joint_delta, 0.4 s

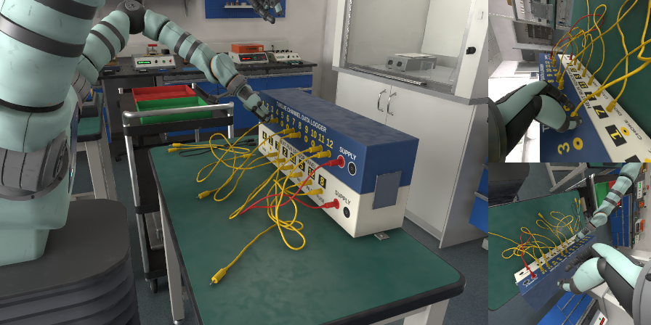R joints 169 50 -127 75 -56 89 91, 503 -98 452, 45 -38 -80, 0 90 -43, 9, tips 13 24 104, 13 54 105, 5 37 63. L joints 135 70 -138 101 3 13 55, 620 203 159, 62 3 -79, -11 99 -5, 9, tips 13 -24 104, 13 -54 105, 6 -36 62. Torso joints 176. Base. Camera 218 -733 458, 31 87 -39, 94 -34 -1

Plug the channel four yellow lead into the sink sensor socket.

R501500500501500499501501t500500500i499501500m500500500 L524505483512498503507499t500499500i500500500m500500500 B500500500
